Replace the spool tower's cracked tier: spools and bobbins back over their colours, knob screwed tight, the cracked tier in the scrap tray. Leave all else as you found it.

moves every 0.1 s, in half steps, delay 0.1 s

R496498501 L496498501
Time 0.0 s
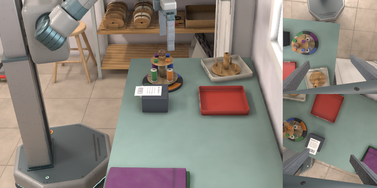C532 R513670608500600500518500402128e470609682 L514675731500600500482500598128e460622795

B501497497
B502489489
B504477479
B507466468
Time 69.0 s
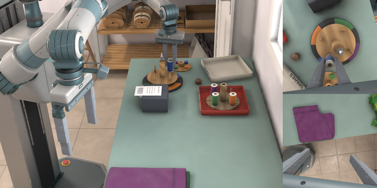C532 R451670468500600500465500406128e451609552 L519741692500600500405500530027e477669766

hold
L497498499
hold
hold
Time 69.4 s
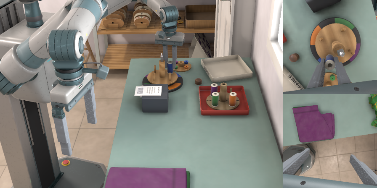C532 R451670468500600500465500406128e451609552 L519743692500600500405501530027e477670766

L497498499500500500518
hold
hold
hold
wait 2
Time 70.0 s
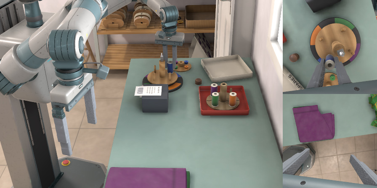C532 R451670468500600500465500406128e451609552 L519743692500600500405500530042e477670766

L497484499
L497460499
L499428498
L497400499
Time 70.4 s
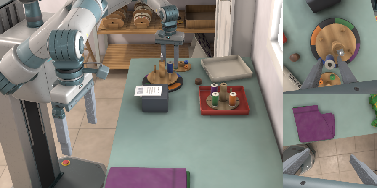C532 R451670468500600500465500406128e451609552 L519741692500600500405500530045e477669766

L497384499e502460493
L497380499e505458490
L504394488
L517418470
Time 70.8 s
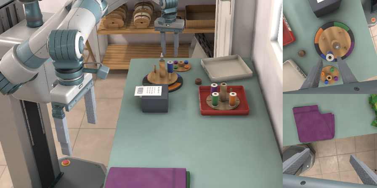C532 R451670468500600500465500406128e451609552 L519727692501600499405501530045e477664766

L534452447
L552482420
L565508402
L571522389e586468397
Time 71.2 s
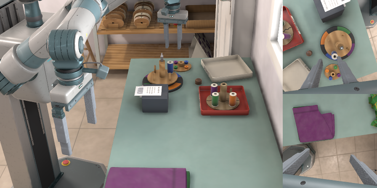C532 R451670468500600500465500406128e451609552 L524714685500600500405500530045e483658759

L574530386
L575532384
L577534383
L577534383
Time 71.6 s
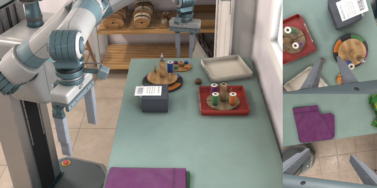C532 R451670468500600500465500406128e451609552 L536718667499600500405499530045e497654742

L577536383
L576536381e561506369
L576534381
L579534382
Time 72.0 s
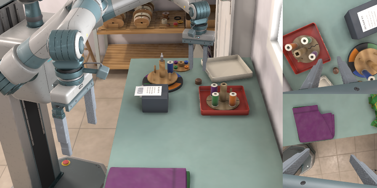C532 R451670468500600500465500406128e451609552 L549724648499600500405499530045e508654723

L572530393
L559526411
L541518436
L521510465
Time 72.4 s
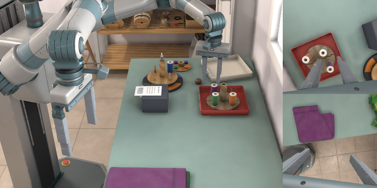C532 R451670467500600500465500406128e451609552 L561730630499600500405499530045e515657702

hold
L501498497499498498500
hold
hold
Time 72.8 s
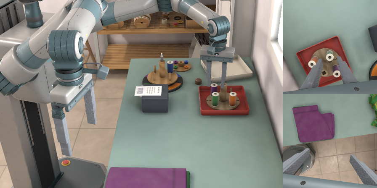C532 R451670467500600500465500406128e451609552 L564731626500600500405500530045e516658697

L500524500
L500550500
L499576503
L499582503
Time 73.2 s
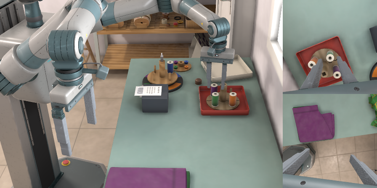C532 R451670467500600500465500406128e451609552 L564734626500600500404500529045e517659697

L498570501
L498552501
L498528501
L498512501
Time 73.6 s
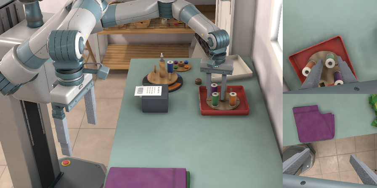C532 R451670467500600500465500406128e451609552 L564746626500600500404500529045e518666697

hold
L498500501500500500460
L498498501500500500460
L498498501500500500472
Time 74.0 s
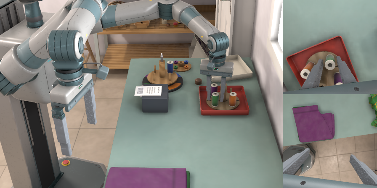C532 R451670467500600500465500406128e451609552 L564748626500600500404500529028e518667697

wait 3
L498480501e499484492
L498458501e498476494
L497422499e496462495
L496396499e494454496
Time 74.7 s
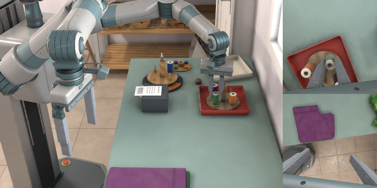C532 R451670467500600500465500406128e451609552 L564746626500600500404500529027e517665697

L496382501e492446495
L491384505
L476398517
L456418531
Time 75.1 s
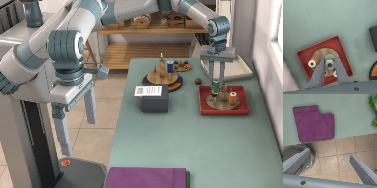C532 R451670467500600500465500406128e451609552 L564729626500600500404500529027e516656697

L430440553
L410456569
L395464580
L388468583e460482606
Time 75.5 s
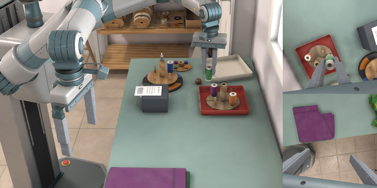C532 R451670467500600500465500406128e451609552 L555718633501600500404501529027e512650708

L386468584e455484604
L384468585e451488601
L384468585e448494597
L384470585e446498596
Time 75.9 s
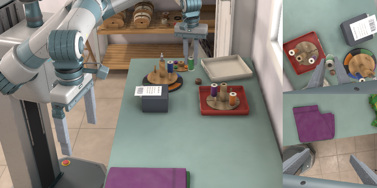C532 R451670468500600500465500406128e451609552 L537713646501600500404501529027e505647726

L384470585
L384472585
L385478586
L386486584
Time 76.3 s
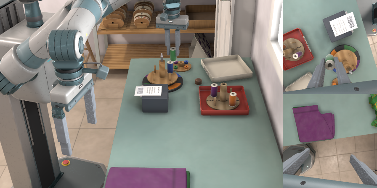C532 R451670468500600500465500406128e451609552 L519708660501600500404501529027e495647742

L401494574e443520572
L420500556e454516555
L449502535
hold
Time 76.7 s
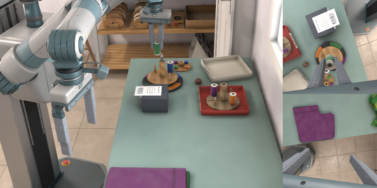C532 R451670468500600500465500406128e451609552 L503707672501600500404501529027e485651755

hold
hold
hold
hold
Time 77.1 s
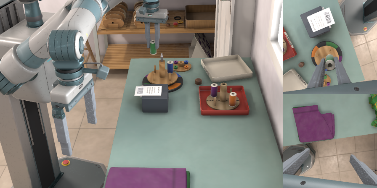C532 R451670468500600500465500406128e451609552 L500707675500600500404500529027e484652757

L496522499
L496548499
L496578499
L498596501
L497600499
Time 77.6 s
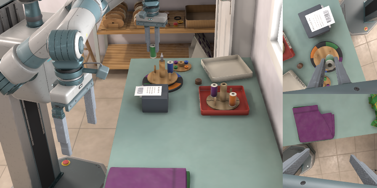C532 R451670468500600500465500406128e451609552 L500713675500600500404500529027e484654757

L497596499e507534502
L497580499
L497566499
L497562499
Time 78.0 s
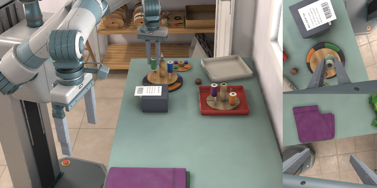C532 R451670468500600500465500406128e451609552 L500729675500600500404500529027e485660758

L497562499
L496554501
L497540499
L498522501
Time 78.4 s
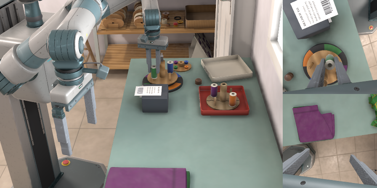C532 R451670468500600500465500406128e451609552 L500740675500600500404500529027e486665758

hold
hold
L497498499
hold
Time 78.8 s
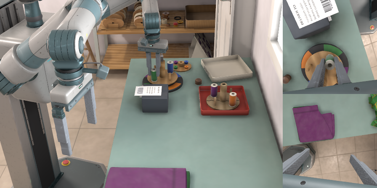C532 R451670468500600500465500406128e451609552 L500743675500600500404500529027e486666758

hold
L497498499500500500518
hold
hold
hold
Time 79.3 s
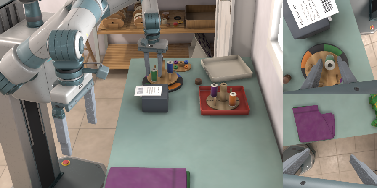C532 R451670468500600500465500406128e451609552 L500743675500600500404500529045e486666758

L497484499
L497458499
L499426498e496468499
L497396499e493456498
L499380498e492448496
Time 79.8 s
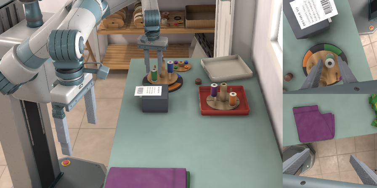C532 R451670468500600500465500406128e451609552 L500738675500600500404500529045e486664758

L499378498
L516394490500496500500
L539422479500492500500
L571456466501486502500
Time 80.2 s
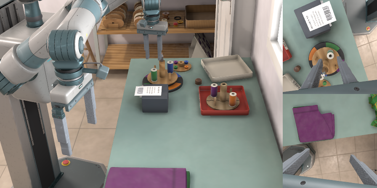C532 R451670468500600500465500406128e451609552 L500719674500600500404501529045e484656758

L598488454503480501500
L616510445502476499500e559482428
L625526440501474497500e561486421
L627536439499472498500
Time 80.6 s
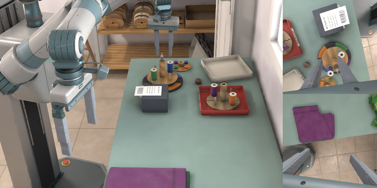C532 R451670468500600500465500406128e451609552 L514715668499600500402499519045e491653749

L627542439499472498500
L629544439499472498500
L629544440501474496500e559512404
L629544440501474496500e556516401
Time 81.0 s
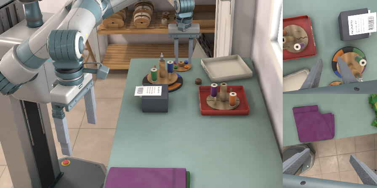C532 R451670468500600500465500406128e451609552 L532720659499600500400499506045e501652736

L629544440501474496500e552516396
L618542444499476496500
L600536453499478496500
L571526466
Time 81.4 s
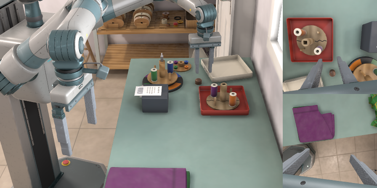C532 R451670468500600500465500406128e451609552 L556728649499600500401499490045e510655720

L540512481
L516504492501496497500
hold
hold
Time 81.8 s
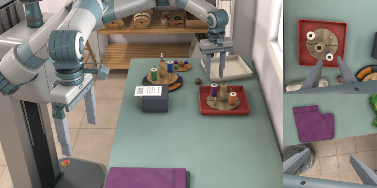C532 R451670467500600500465500406128e451609552 L565731644500600500401500483045e513657712

hold
hold
hold
L496524501
L496550501
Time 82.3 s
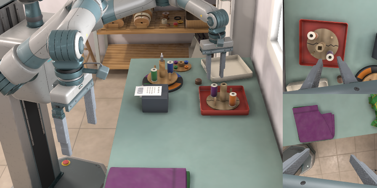C532 R451670468500600500465500406128e451609552 L565731644500600500402500483045e513657711

L496576501
L498584501
L498570501
L498552501
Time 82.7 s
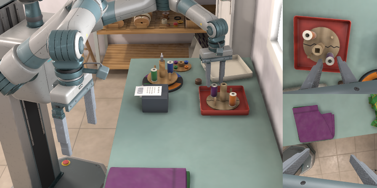C532 R451670468500600500465500406128e451609552 L565743644500600501402500483045e514662711

L498528501
hold
hold
L497498499498500501460
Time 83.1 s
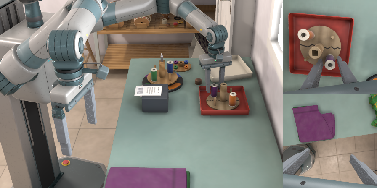C532 R451670468500600500465500406128e451609552 L565748644500600500402500483045e514665711

L497498499498500501460
L497498499500500500463
hold
hold
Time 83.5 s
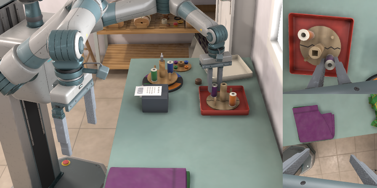C532 R451670468500600500465500406128e451609552 L565748644500600500402500483027e514666712

hold
L498478501e499486496
L498456501
L498422501
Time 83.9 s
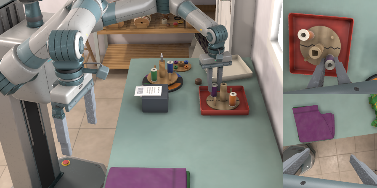C532 R451670468500600500465500406128e451609552 L565748644500600500402500483027e514665711

L498398501
L496384499
L491382503
L475396518500500500500
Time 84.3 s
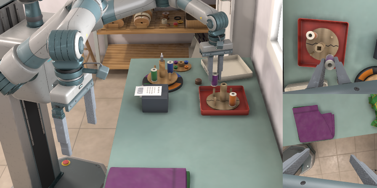C532 R451670468500600500465500406128e451609552 L565732644500600500402500483027e513658712

L455414533
L430434553e466466570
L409448567
L396454578
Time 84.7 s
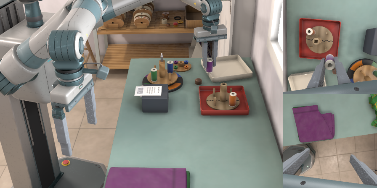C532 R451670467500600500465500406128e451609552 L558718650501600500402501483027e509651718

L389458581
L388458583
L387460581e439500595
L386464584e434506594
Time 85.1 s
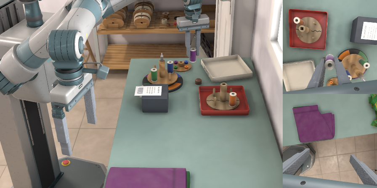C532 R451670468500600500465500406128e451609552 L541711663501600500402501483027e500649736

L386470584e431510591
L384478585e429524592
L384486585e426530589
L382494585e423542587
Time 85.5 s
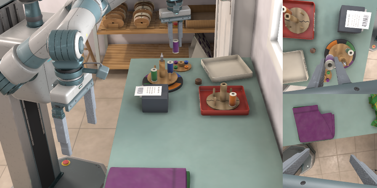C532 R451670468500600500465500406128e451609552 L523707677501600500402501483027e488651752

L386500584e421546582
L401502572e431544568
L420504556
L448502534
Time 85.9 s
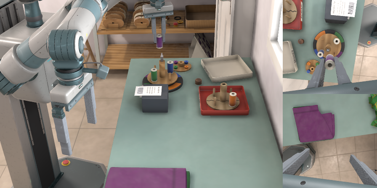C532 R451670468500600500465500406128e451609552 L505707690501600499402501483027e475658766

hold
hold
L496498501
hold
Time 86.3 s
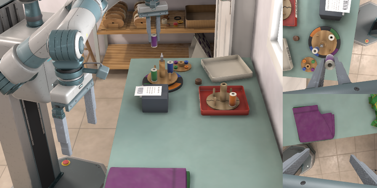C532 R451670468500600500465500406128e451609552 L501707693500600500402500483027e471661769

hold
hold
L497522499
L497548499
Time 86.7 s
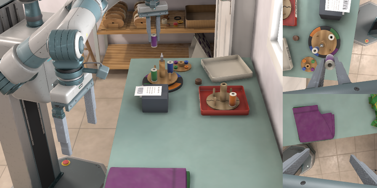C532 R451670468500600500465500406128e451609552 L501707693500600500402500483027e471661770

L497578499
L497596499
L496600499
L496594499
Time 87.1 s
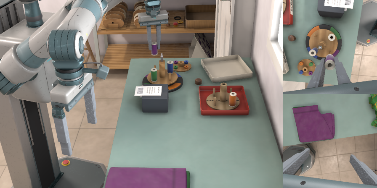C532 R451670468500600500465500406128e451609552 L501720693500600500402500483027e470665771

L496578499
L497566499
L497562499
L497562499
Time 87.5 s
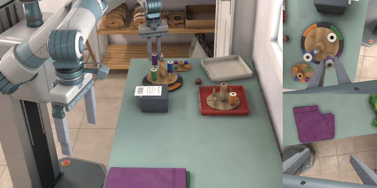C532 R451670468500600500465500406128e451609552 L501733693500600500402500483027e469669772

L497554499
L497540499
L497522499
hold
